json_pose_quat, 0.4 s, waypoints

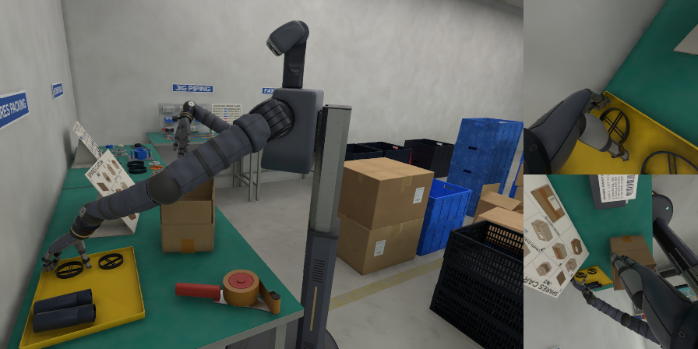R 621 -112 359, 20 97 -10, -41 -1 -91, 30, tips 56 104 74, 27 144 97, 4 153 102, -18 145 98, -40 121 88. L 662 414 25, 0 0 -100, -95 -30 0, 95, tips 15 9 124, 21 -102 126, 4 -102 126, -13 -103 122, -28 -101 104. Base. Camera -144 1045 625, 25 -92 -30, -96 -28 5
{"right": {"position": [0.621, -0.112, 0.359], "rotation": [0.667, -0.707, 0.224, 0.067], "gripper": 0.030, "thumb": [0.056, 0.104, 0.074], "index": [0.027, 0.144, 0.097], "middle": [0.004, 0.153, 0.102], "ring": [-0.018, 0.145, 0.098], "little": [-0.040, 0.121, 0.088]}, "left": {"position": [0.662, 0.414, 0.025], "rotation": [0.001, -0.806, 0.593, -0.001], "gripper": 0.095, "thumb": [0.015, 0.009, 0.124], "index": [0.021, -0.102, 0.126], "middle": [0.004, -0.102, 0.126], "ring": [-0.013, -0.103, 0.122], "little": [-0.028, -0.101, 0.104]}, "base": [0.000, 0.000, 0.000]}

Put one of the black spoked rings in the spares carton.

{"right": {"rotation": [0.669, -0.707, 0.220, 0.066], "gripper": 0.029, "index": [0.028, 0.143, 0.097], "middle": [0.004, 0.153, 0.103], "little": [-0.040, 0.124, 0.084]}, "left": {"position": [0.661, 0.415, 0.021], "rotation": [0.002, -0.806, 0.592, -0.002], "thumb": [0.015, 0.008, 0.125], "ring": [-0.013, -0.102, 0.122], "little": [-0.028, -0.101, 0.105]}}
